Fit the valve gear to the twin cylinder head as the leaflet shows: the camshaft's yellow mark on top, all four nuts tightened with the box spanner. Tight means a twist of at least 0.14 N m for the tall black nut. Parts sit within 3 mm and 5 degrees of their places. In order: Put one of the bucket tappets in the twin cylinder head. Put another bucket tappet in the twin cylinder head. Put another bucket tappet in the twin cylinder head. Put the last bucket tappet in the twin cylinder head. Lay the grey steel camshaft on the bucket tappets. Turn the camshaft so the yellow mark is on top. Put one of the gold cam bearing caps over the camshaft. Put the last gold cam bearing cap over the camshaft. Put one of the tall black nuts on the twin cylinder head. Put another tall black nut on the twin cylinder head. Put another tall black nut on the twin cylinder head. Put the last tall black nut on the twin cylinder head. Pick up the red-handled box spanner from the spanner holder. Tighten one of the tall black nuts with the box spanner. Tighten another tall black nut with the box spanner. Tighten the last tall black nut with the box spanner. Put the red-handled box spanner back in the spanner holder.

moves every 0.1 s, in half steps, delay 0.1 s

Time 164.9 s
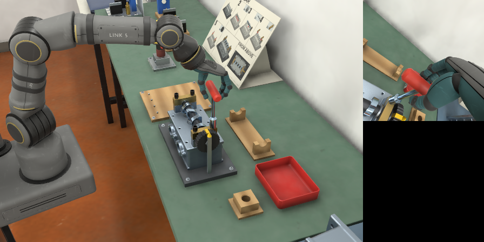C536 R516636466500600500600500510025t513519605i520557606m505557606e412589457

Rt500505500i500493500m500494500
Rt500505500i500493500m500494500
Rt500505500i500493500m500494500
Rt500506499i499494499m500494499
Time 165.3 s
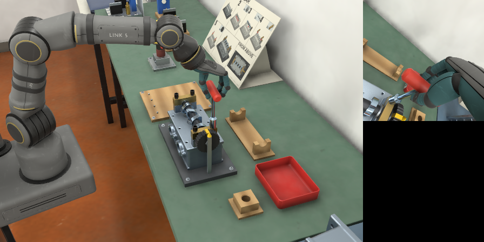C536 R516636466500600500600500510011t513526605i521548606m505549606e412589457

Rt500501500i499497499m500494500
Rt501506498i498494498m500499499
Rt502509497i499494498m500499498
hold
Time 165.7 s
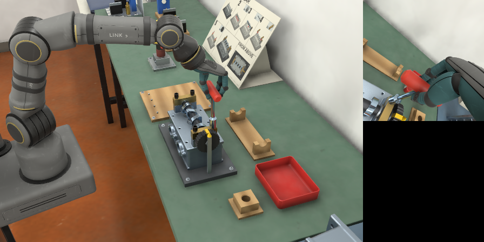C536 R516636466500600500600500510006t512526605i520545606m505544606e412589457

hold
Ri498495498
hold
hold
